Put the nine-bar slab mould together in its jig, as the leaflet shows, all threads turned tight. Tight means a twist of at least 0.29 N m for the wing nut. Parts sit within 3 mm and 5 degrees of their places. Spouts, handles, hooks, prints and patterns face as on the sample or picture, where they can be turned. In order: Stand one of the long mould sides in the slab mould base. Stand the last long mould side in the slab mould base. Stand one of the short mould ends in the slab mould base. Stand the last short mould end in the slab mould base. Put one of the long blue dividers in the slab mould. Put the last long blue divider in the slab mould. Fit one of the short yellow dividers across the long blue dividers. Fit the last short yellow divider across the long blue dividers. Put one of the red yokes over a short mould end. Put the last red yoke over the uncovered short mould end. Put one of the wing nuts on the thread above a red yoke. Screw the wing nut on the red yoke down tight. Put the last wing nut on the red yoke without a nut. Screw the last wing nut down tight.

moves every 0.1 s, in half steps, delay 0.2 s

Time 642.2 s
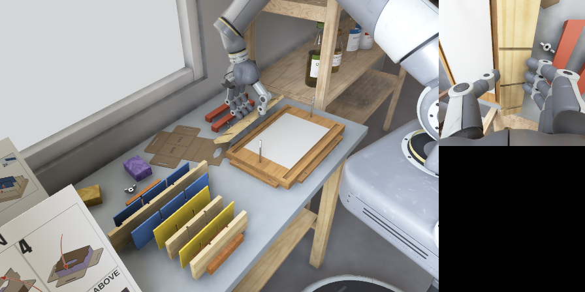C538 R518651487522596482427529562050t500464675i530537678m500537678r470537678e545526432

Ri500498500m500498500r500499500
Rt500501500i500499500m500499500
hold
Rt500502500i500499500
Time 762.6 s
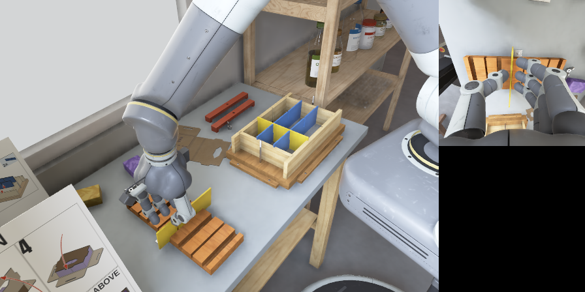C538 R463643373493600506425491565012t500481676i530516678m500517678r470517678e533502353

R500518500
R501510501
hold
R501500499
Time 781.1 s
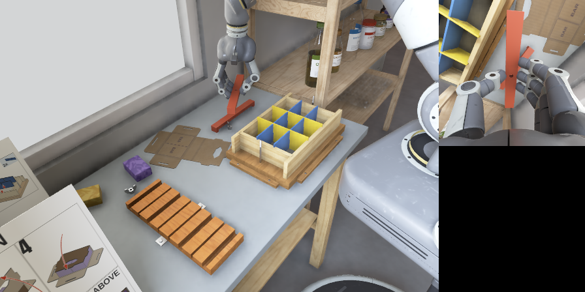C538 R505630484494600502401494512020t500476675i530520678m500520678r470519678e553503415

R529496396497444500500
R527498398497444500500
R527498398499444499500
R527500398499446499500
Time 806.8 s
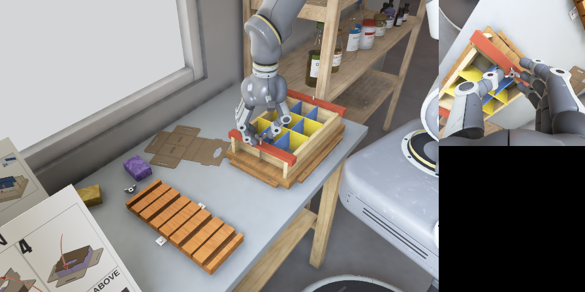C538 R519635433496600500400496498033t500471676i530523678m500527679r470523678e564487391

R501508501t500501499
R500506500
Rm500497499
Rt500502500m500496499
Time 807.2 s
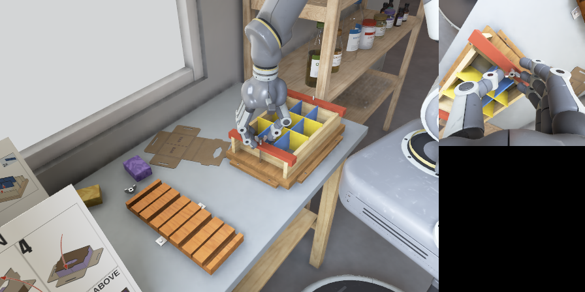C538 R519637433496600500400496498033t500471676i530523678m500527679r470523678e563488392

Rt500505499i500498500m500495499r500498500
Rt500506498i500498499m500494498r500498499
R500502500
R500506500t500504499m500495499
R500506500500512500500t500503499r500501500
R500504500500536500500t500504499m500494499r500500501
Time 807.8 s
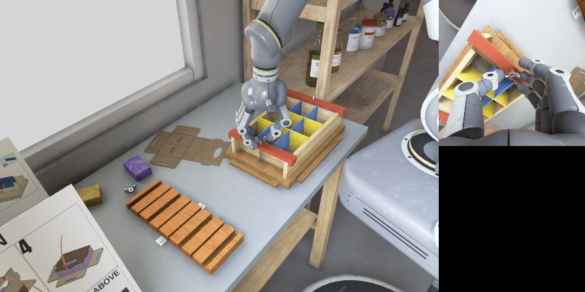C538 R519638433496600500400496498032t500472676i530521677m500527678r470521677e562488392

R500504500500562500500
R500504500500584500500t500505499r500499500
R501504499500596500500
R501504499500598500500t500504499m500495499e471504469
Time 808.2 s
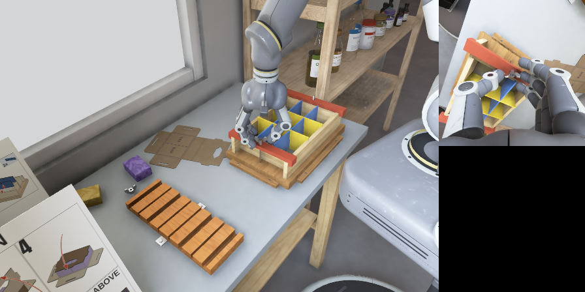C538 R519638433496600501403496524032t500472675i530521677m500527678r470522678e561488391

R500504500499574499500t500503500r500501500
R500504500499534499500
R501504501500510500500
Ri500501500
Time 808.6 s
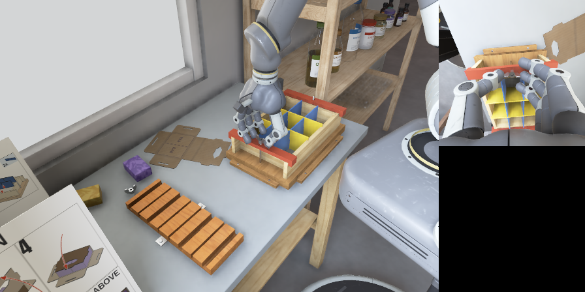C538 R519638433497600503438496578032t500472675i530521677m500527678r470521678e556489385

Rt500502499m500496499
R499504499t500501500m500498500
R493502496t500500501i500499500m500499500
R477500495503500500500t500499500i500501500m500502500r500502500
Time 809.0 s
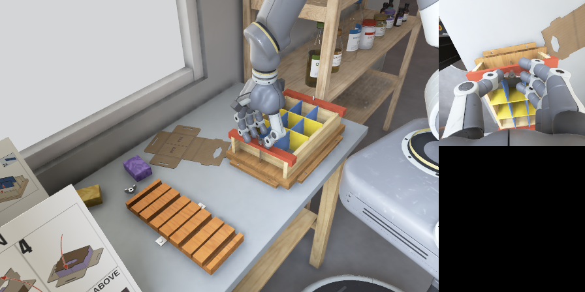C538 R519638433497600503441496581032t500472676i530522677m500527678r470522678e556489385

R459500493t500498500i500503500m500503500r500503500
R451498505501500501500t500496499i500505500m500505500r500505500
R458498526t500494500i500509500m500506500r500510500
R475498537501500501500i500508501m500504500
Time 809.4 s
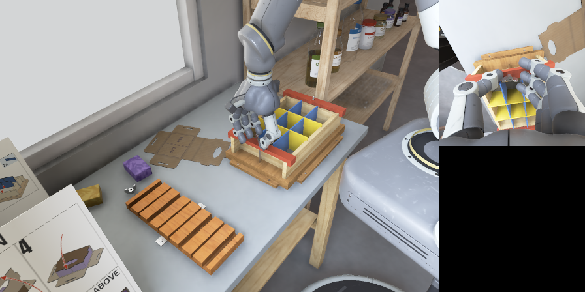C538 R515638432497600504441495581035t500470676i530523677m500528678r470523678e554490383

R495498534t500497500i500506501
R506498531501494501500t500499500
R509498539501484501500i500502500
R520500537501478501500
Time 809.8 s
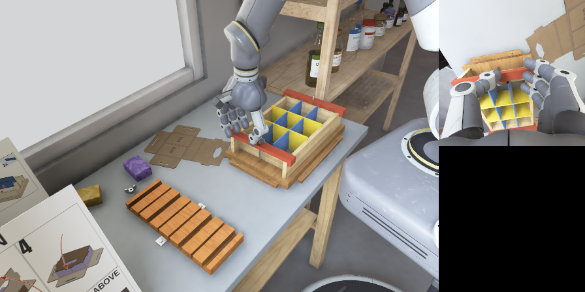C538 R509638438497600505441494581046t500465676i530531678m500533678r470532678e550492386

R540500519500476500500
R548500491500476500500
R538500464500476500500
R518500447500476500500t500498500
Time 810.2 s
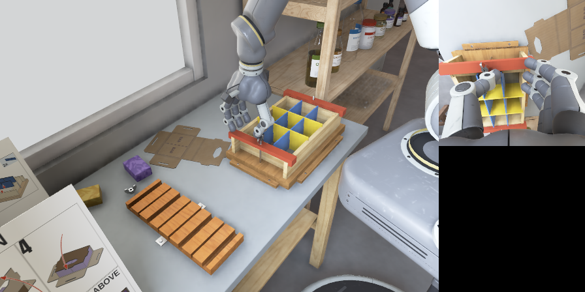C538 R513637445496600505430493572045t500465676i530533678m500534678r470533678e553492391

R489500442500476500500
R466500455500476500500
R449502475500476500500t500498500
R448502502500478500500
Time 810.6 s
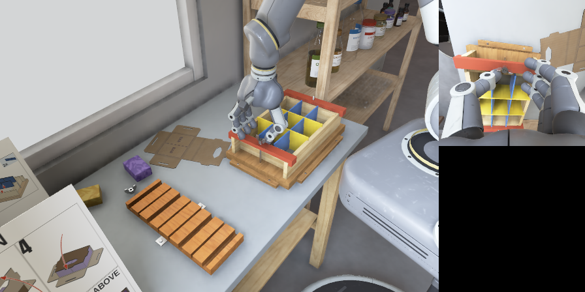C538 R517637435494600504418493557045t500465676i530533678m500534678r470533678e558489388

R456500527500478500500
R481500543499478501500
R509500548499476501500t500503499
R536500535500476500500t500502500
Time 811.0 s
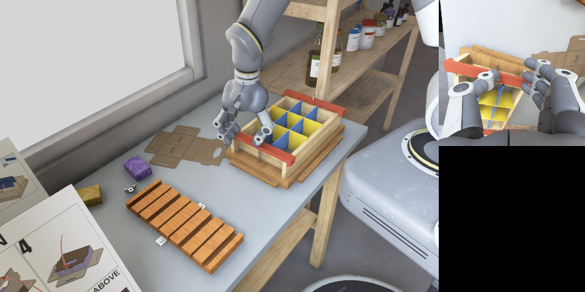C538 R507638434494600503409493542049t500461676i530533678m500534678r470533678e554491389

R551500511500476500500
R549500481501476501500
R536500457501476501500
R512500445500478500500
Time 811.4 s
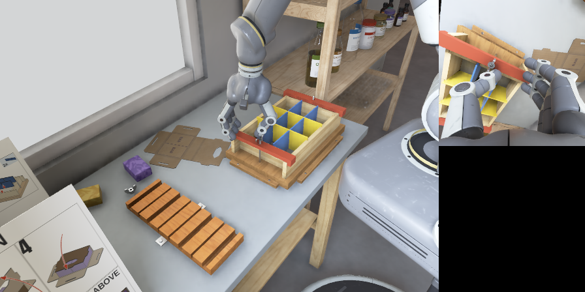C538 R512638441494600501403494525045t500466675i530533678m500534678r470533678e557491394

R484500445499478499500t500498501
R463500461499476499500
R449500484500476500500t500499500
R455500509500478500500
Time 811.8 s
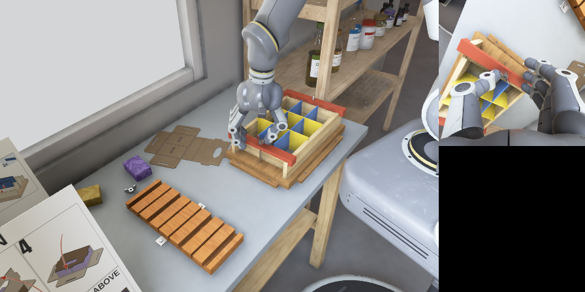C538 R515638430493600501400493507046t500465676i530533678m500534678r470533678e561488391

R468500533500478500500
R492500548500476500500
R523500548499476501500t500502500e509504523
R544500529500476503500e521496512
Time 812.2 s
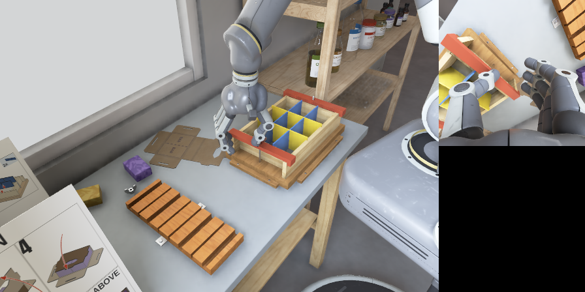C538 R505638430494600499401494489048t500463676i530533678m500534678r470533678e557490393

R555500501501476501500t500499500e533488504
R549500473500476500500t500498500
R531500452500478500500
R505500443500478500500t500497500
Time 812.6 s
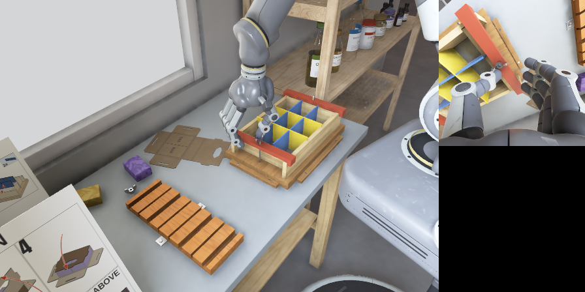C538 R513638436493600498405493471044t500466676i530533678m500534678r470533678e561490396

R481500448500478500500
R461500468499476499500
R452502495499476499500
R461502520500478500500t500502500
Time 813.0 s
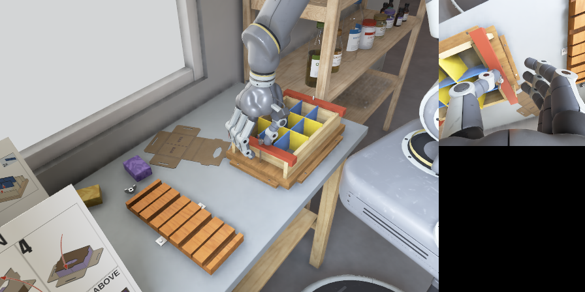C538 R515638425493600497411493454048t500463676i530533678m500534678r470533678e564488393

R478500543501476501500
R505500549501476501500t500501501
R534500542500476500500
R553500521499476501500
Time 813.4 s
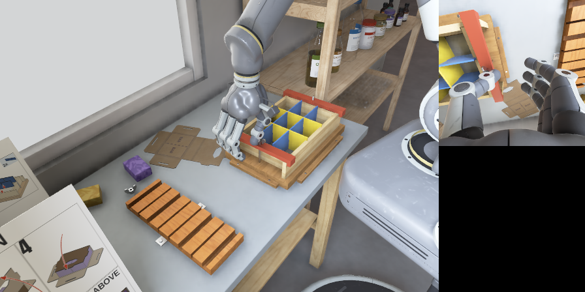C538 R507638427495600496421493439046t500465675i530533678m500534678r470533678e560490396

R558500492499478501500
R546500467500478500500t500498500
R525500449501478499500t500498500
R499500446500476500500t500498500
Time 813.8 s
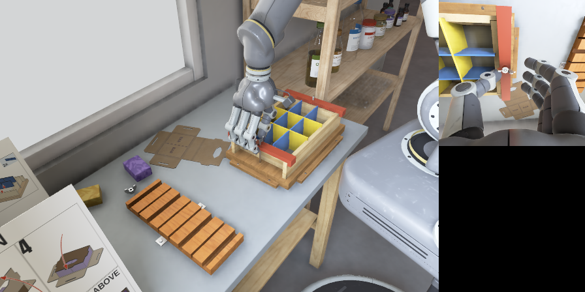C538 R516638431495600494434493426045t500466676i530533678m500534678r470533678e566489399

R474500458500476500500
R460500481499478499500
R455502506499478499500t500502499
R466500532500476500500t500503499
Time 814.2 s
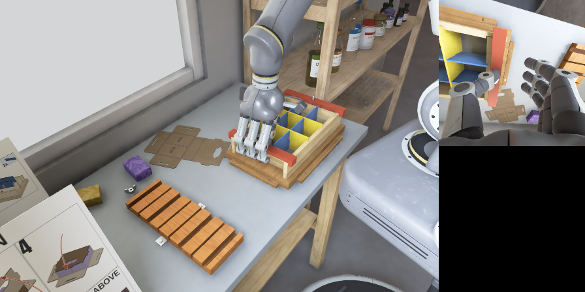C538 R517638421496600494448493415049t500461676i530533678m500534678r470533678e567487395

R486500551501476501500t500501500
R515500551500476503500
R543500536499476501500
R552500515500476500500t500497501
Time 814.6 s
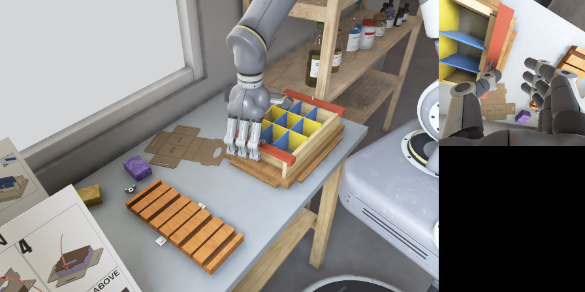C538 R511638425498600494464494407044t500466675i530533678m500534678r470533678e564490399

R541500495500476500500
R525500494500478500500e508494491
R513500510501478499500t500498500
R500500520501482499500t500499500
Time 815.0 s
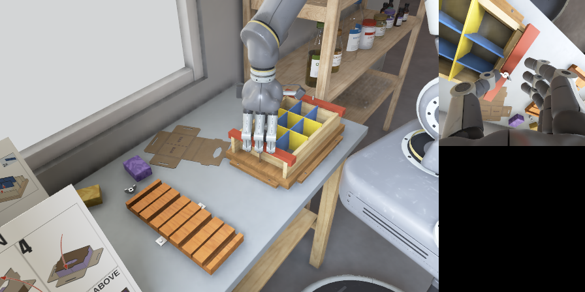C538 R520638429498600493482493402046t500465676i530533678m500534678r470533678e569489402

R489502520t500500499
R487502516t500501500
R493500507t500501500
hold
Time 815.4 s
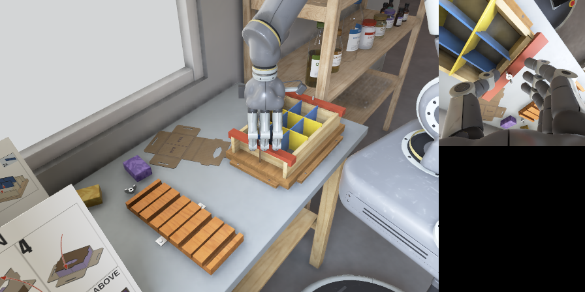C538 R520638432500600493494493400047t500463676i530533678m500534678r470533678e569490403

R499500501
hold
R500500500
hold
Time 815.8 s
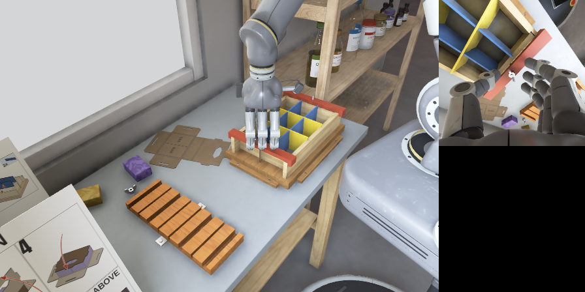C538 R519638433500600493494493400046t500464676i530533678m500534678r470533678e568490403

hold
R499500499500502500500t500504500i500496500m500495500r500496500
R497500497500504500500t500512500i500488500m500487500r500489500
R497500497500508500500t500512500i500488500m500487500r500489500
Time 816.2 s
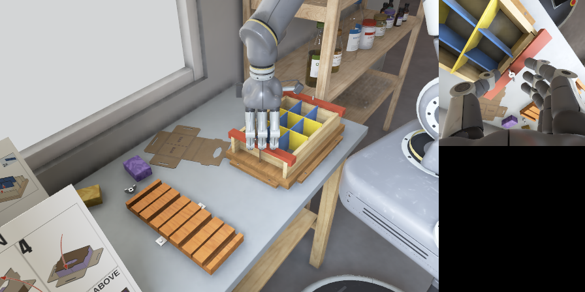C538 R519638433500600493494493400046t500464676i530533678m500534678r470533678e568490403

R499500499500514500500t500512500i500488500m500487499r500489500
R500500500500524500500t500511500i500490500m500494499r500489500
R500498500500536500500t500505500i500495500m500494500r500496500
R500498500500548500500t500505500i500496500r500495500
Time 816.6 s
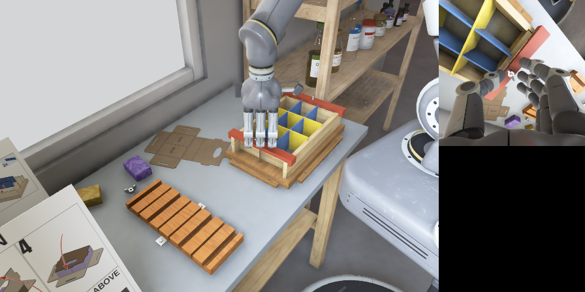C538 R519638433499600493487493401022t500476676i530521678m500520678r470522678e568490403

R501500499499556501500t500506498i500497499m500496499r500497499
R503502500499558501500t500515494i500492497m500493497r500493497
R504500501500558500500t500516493m500493497r500493497
R503500500500572500500t500513494i500494498m500493497
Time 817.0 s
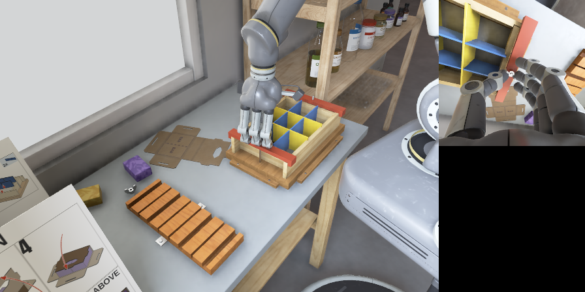C538 R519638433497600494454493411010t500482676i530515678m500515678r470515678e567490401

R501500499500588500500t500510496m500492497
R501498496500596500500t500507497i500499500r500500501
R501500496500598500500t500505498i500501501
R500500497500598500500t500504499m500492498r500501501
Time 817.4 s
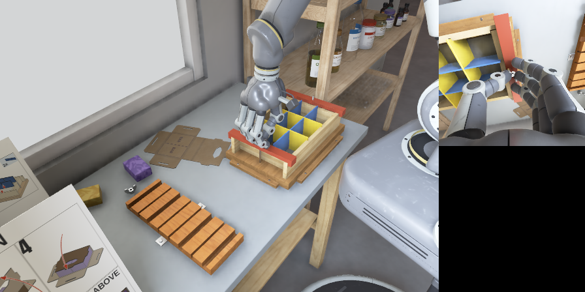C538 R519638433494600496414493449005t500487674i530507675m500515678r470509675e566489397

R500500497499598499500t500503499i500502501m500494499r500501501
R499500496499598499500t500502500i500502501m500495499r500502501
R499500499501594499500t500501500i500503501m500496499r500502501
R499500499501578499500t500499500r500503501e476502468
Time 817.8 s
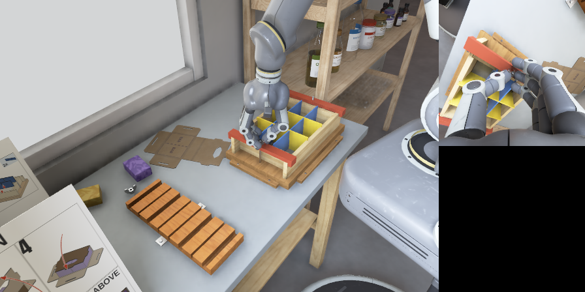C538 R520638433493600501403493522006t500486675i530508676m500516678r470510676e563488391

R499500499500558500500i500502501m500496499
R499500499500532500500i500502501m500496499
R500500500500510500500m500497499r500502500
R500502500500502500500
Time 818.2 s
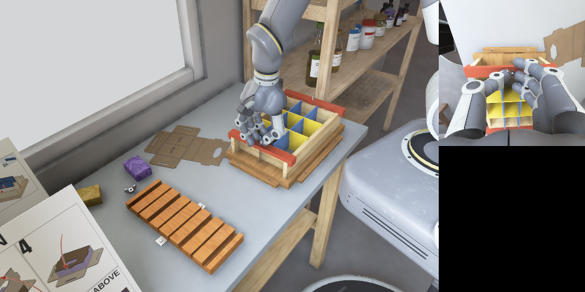C538 R519638432495600505432493573008t500484675i530511677m500516679r470512677e558488385

hold
R500500500500504500500m500496498r500499500
R500500500500518500500t500503499i500499499m500495498
R499500499500538500500r500498500
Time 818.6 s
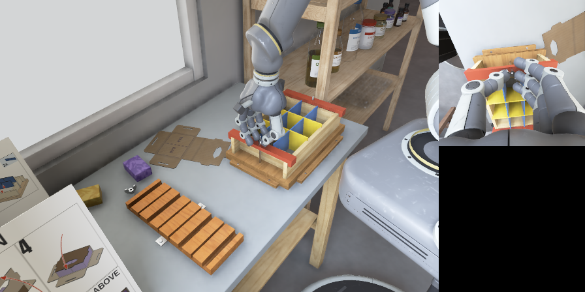C538 R519638432495600505435493576009t500484675i530512678m500516679r470514677e558488385

R499500499500560500500t500504499
R499500499500574500500
R499500499500580500500
R499500499501578499500
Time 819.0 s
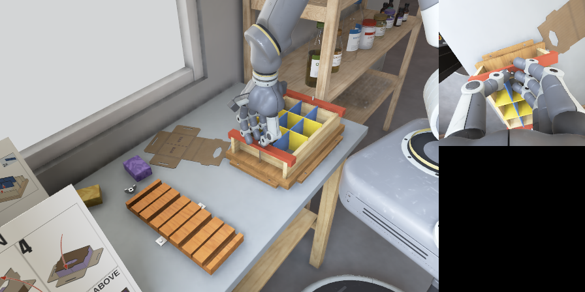C538 R519638432497600506458493591009t500484675i530511677m500516678r470512677e556489382

R500500500501566499500t500502499
R500502500500550500500r500501500
R500502500500528500500i500501501
R500500500t500502500
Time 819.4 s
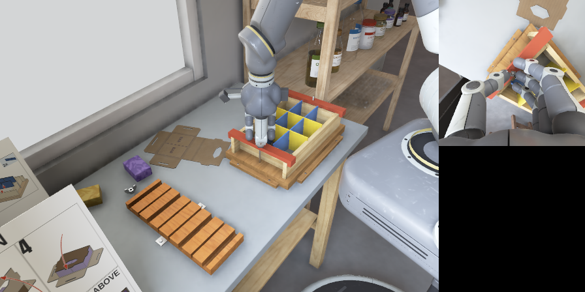C538 R519638432501600507512493599011t500484676i530511677m500518679r470512677e550490377

Rt500503499i500499500r500499500
hold
Ri500499500
Rt500502500r500501500
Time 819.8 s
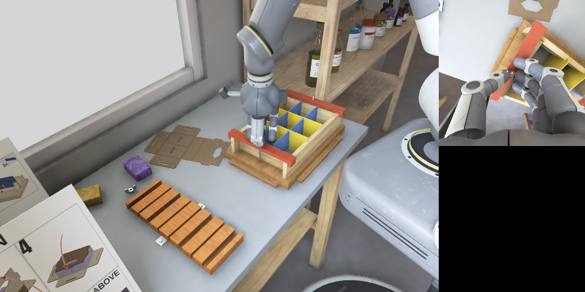C538 R519638432502600507524493597010t500484676i530511677m500517679r470512677e549491376

Rt500501500i500501500
Rm500495498
Ri500502500r500501500
Rt500501500m500496499
hold
hold
Ri500499500m500495498
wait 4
Ri500501500
hold
Rm500496498
hold
R500502500500516500500e487504490
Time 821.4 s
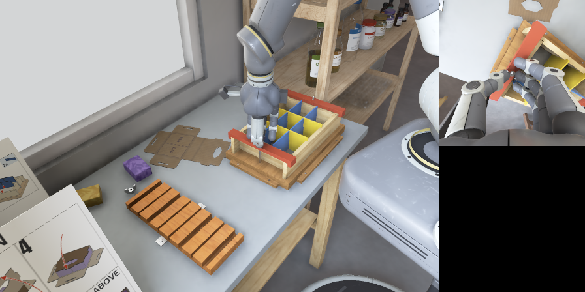C538 R519638432502600507524493597010t500484676i530513677m500517679r470513677e549491376

R500502500500548500500t500502499i500499500m500495499
R497502500500576500500r500499500
R497500500500586500500t500503499m500494498
R499502501500574500500i500499500
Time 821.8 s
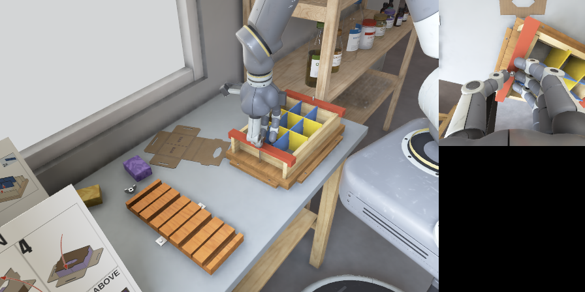C538 R519638432503600506546493588012t500483676i530512677m500518679r470513677e547492374

R500502500500542500500
hold
hold
R500502500500538500500
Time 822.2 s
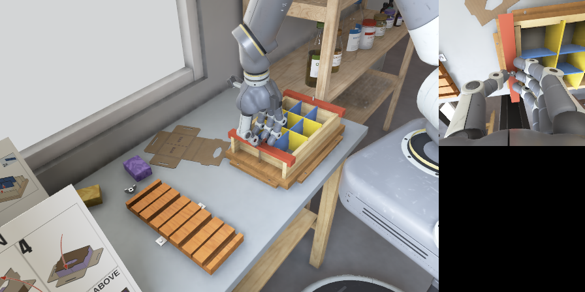C538 R518638432505600504578493563013t500483676i530512677m500519679r470513677e541495370

R500502500500568500500t500503499
R500502500499552499500
hold
hold
